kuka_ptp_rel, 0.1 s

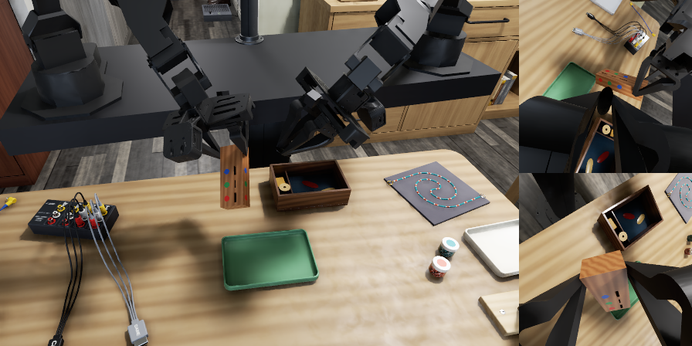R joints 35 19 111 32 41 37, 370 -164 143, -1 41 -91, 41 84 37, 43. L joints 48 54 43 34 57 136, 440 -89 195, -4 -66 -75, -98 -13 16, 15. Camera 840 -241 507, -73 20 -65, 25 97 1

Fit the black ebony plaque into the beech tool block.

R: PTP_REL {A1 0.57, A2 -0.54, A3 0.70, A4 3.47, A5 -1.80, A6 -8.64}
R: GRIP(33.2)
L: PTP_REL {A1 0.27, A2 0.67, A3 -1.06, A4 1.88, A5 -1.96, A6 1.15}
L: GRIP(4.8)
